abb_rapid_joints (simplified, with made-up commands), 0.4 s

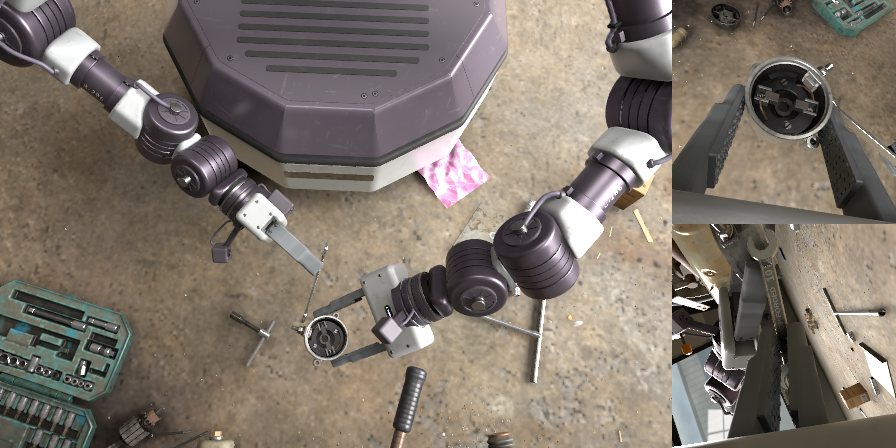R joints 12 38 -70 101 14 3 -53, 430 -2 144, 61 77 -19, -23 -5 -97, 8. L joints 37 35 -62 89 -33 -3 -133, 519 13 137, 29 -78 -56, -91 -40 9, 59. Torso joints 94. Camera 609 26 943, -30 -1 -95, -5 100 0
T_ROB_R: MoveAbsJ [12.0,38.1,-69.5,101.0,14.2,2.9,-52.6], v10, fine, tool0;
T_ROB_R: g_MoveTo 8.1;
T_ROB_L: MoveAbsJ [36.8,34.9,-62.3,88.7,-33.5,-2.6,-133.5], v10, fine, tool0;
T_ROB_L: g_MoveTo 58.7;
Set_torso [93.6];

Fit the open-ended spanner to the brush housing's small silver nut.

T_ROB_R: MoveAbsJ [12.7,37.6,-67.0,98.3,7.7,1.8,-35.1], v60, fine, tool0;
T_ROB_R: g_MoveTo 0.0;
T_ROB_L: MoveAbsJ [35.1,31.8,-65.3,82.1,-30.0,-3.0,-139.6], v150, fine, tool0;
T_ROB_L: g_MoveTo 49.4;
